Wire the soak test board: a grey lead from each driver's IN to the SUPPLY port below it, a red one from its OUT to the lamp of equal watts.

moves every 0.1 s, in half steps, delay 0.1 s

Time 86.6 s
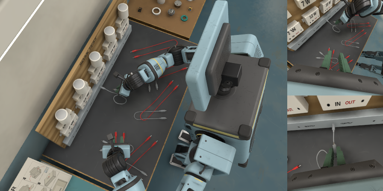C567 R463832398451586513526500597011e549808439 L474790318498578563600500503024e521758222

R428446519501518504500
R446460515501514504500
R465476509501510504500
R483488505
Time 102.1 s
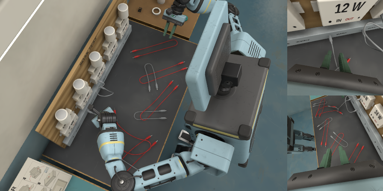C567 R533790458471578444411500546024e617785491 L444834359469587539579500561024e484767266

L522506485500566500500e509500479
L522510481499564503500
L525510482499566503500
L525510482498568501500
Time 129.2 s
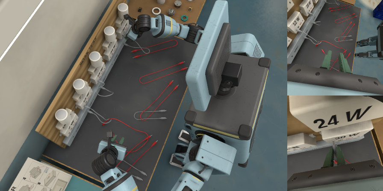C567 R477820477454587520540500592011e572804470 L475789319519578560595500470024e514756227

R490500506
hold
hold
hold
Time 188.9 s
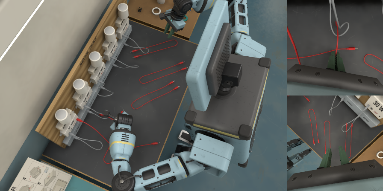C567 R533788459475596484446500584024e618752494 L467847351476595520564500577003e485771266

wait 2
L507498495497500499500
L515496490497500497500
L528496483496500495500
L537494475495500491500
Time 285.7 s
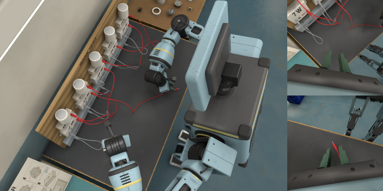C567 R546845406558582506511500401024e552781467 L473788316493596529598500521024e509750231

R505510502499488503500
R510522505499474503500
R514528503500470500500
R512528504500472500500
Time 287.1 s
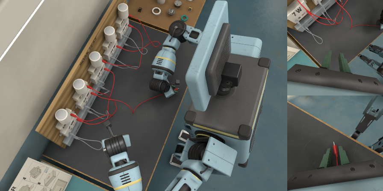C567 R550857408553582521537500407024e550786462 L473788316493596528598500521024e509750231

R501502497
R503502497500500500500
hold
hold
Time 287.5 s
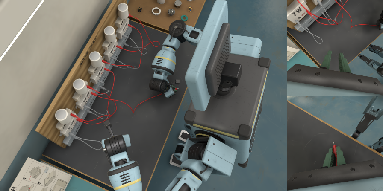C567 R549857408553582522537500407011e550786462 L473788316493596528598500521024e509750231

hold
R501486497
R501468497498504501500e499478509
R494444502500512500500e503464518
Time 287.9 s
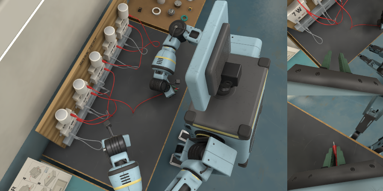C567 R550855407553582521537500407011e550786462 L473788316493596528598500521024e509750231

R491430505500524500500e510462526
R485430506500542500500e521464537
R479436506499556498500e530468540
R475440508499562498500e536470542
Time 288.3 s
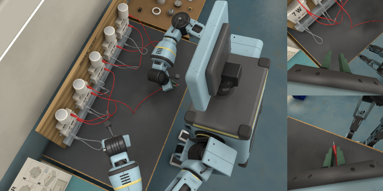C567 R547840408556583507514500401011e552778468 L473788316493596528598500521024e509750231

R473442508502566499500
R469448510502566499500
R464450512500566500500
R461462515500566500500
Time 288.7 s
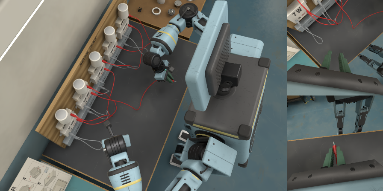C567 R541828410553583480465500406011e561772477 L473788316493596528598500521024e509750231

R456472519500564500500e541482529
R450476521500564500500e540480525
R449476522500566500500e539484523
R447478525500566500500e541488523
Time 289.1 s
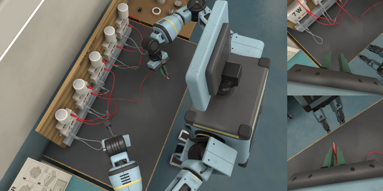C567 R531821415537582457424500435011e570768484 L473788316493596529598500521024e509750231

R447478525500566500500e538490520
R446474525501566502500e537486518
R448478527501564502500e534486515
R446478527500564500500
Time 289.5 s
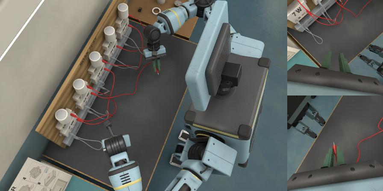C567 R519815421511582444402500480011e579765488 L473788316493596528598500521024e509750231

R447478529502566499500
R446476532503566501500
R446476532501566502500
R447476534500566500500e515478505
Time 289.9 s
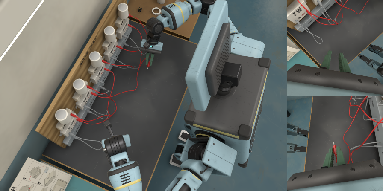C567 R507810427483583446404500529011e585762491 L473788316493596528598500521024e509750231

R447476536500566500500e510474503
R447476536501566502500e502476499
R449478535502566499500e495478498
R450476537502566499500e488476496
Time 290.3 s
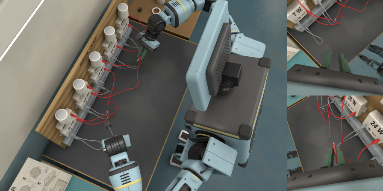C567 R496805435459582460430500571011e587758491 L473788316493596528598500521024e509750231

R449476539501568502500e483476494
R451476540501568502500
R453474540500566500500
R453476540500566500500
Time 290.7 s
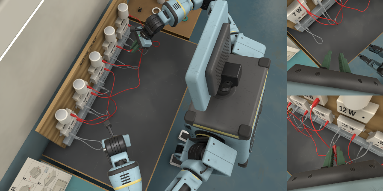C567 R485799444445582485473500596011e583753490 L473788316493596528598500521024e509750231

R453476540502566499500
R457476538502564499500e449476473
R460478535501560502500e452474471
R470484527501546502500
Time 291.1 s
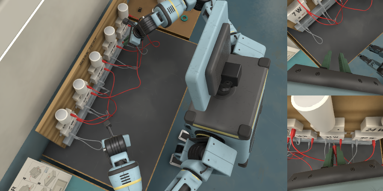C567 R475794452445583512521500598011e573748485 L473788316493596528598500521024e509750231

R483490517500528500500
R493496509500514500500
hold
hold
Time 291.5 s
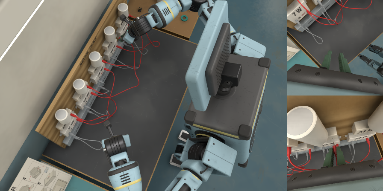C567 R472792455448582522540500592011e567746481 L473788316493596528598500521024e509750231

hold
hold
R490500502
R483500505500502500500
R479502508
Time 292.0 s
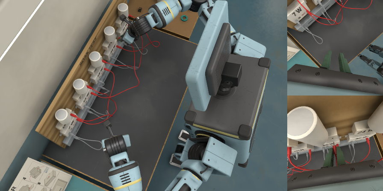C567 R471792456448582522539500592011e567746481 L473788316493596528598500521024e509750231

R479500508
R483500507501500502500
R485500506
hold
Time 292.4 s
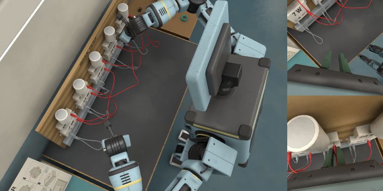C567 R467792457448582523540500591011e564747479 L473788316493596528598501521024e509750231

hold
hold
R485500506
R478498511501500504500
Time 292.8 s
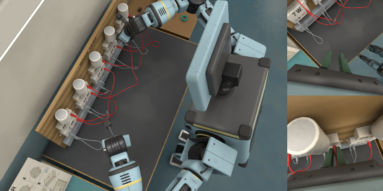C567 R466792457448582523540500591011e564747479 L473788316493596528598501521024e509750231

R478500511
R486500508
R496500501501500502500
R504500499500500500500
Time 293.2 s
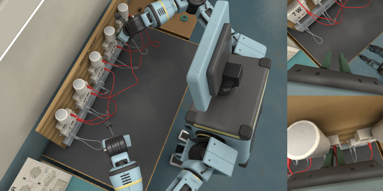C567 R465793458448582523540500592011e563747478 L473788316493596528598501521024e509750231

R506500498
hold
hold
R504500499499500498513 L502500499
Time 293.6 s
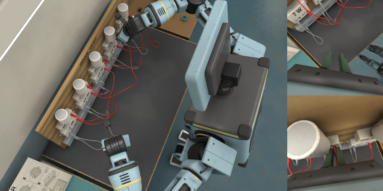C567 R465793458447582523540500592011e563747479 L472788316493596528598500521024e509750231

hold
R504500499500500500500
hold
R500500500
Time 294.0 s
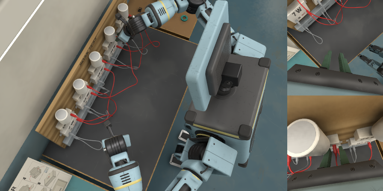C567 R466792457447582523540500592024e563747479 L473788316493596528598500521024e509750231

R507488497
R519474493e512478504
R540462487500498500500
R557458482499492498500
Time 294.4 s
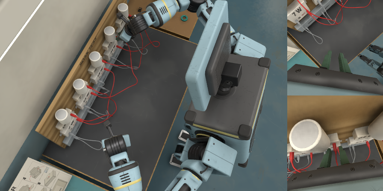C567 R469789456447582523540500592024e565745479 L473788316493596528598500521024e509750231

R577470487497482493500
R588484496496470489500
R596500503497458486500
R600508508498452484500
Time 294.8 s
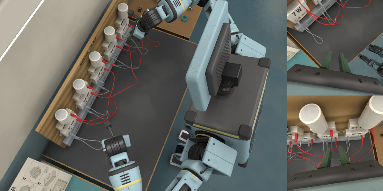C567 R486783454449585513524500597024e577743486 L473788316493596529598500521024e509750231

R603512511497450482500e593514530
R605512511499448481500e590512523
R606512512502448482500
R604508513502450482500
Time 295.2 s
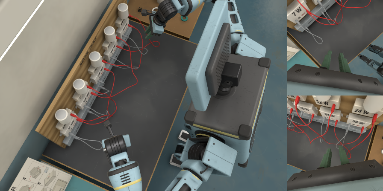C567 R508786456458591495486499599024e597746493 L473788316493596529598500521024e509750231

R600512515502452482500
R593510513505454485500
R571508511504464488500
R545506506503476490500
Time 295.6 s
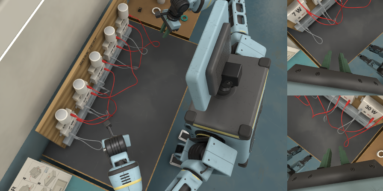C567 R529788459472595486453499588024e614750494 L473788316493596528598500521024e509750231

R523502504
R507500502
hold
hold
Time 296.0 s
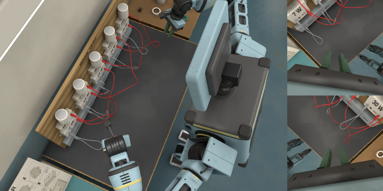C567 R533788460475596485447500585024e618752494 L473788316493596528598500521024e509750231

hold
hold
hold
hold
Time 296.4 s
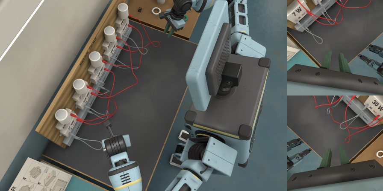C567 R533788460476596485447500585024e617751494 L473788316493596528598500521024e509750231

hold
hold
hold
hold
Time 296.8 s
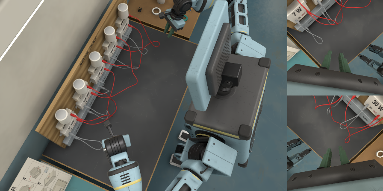C567 R533788460476596485447500585024e617751494 L473788316493596528598500521024e509750231

done
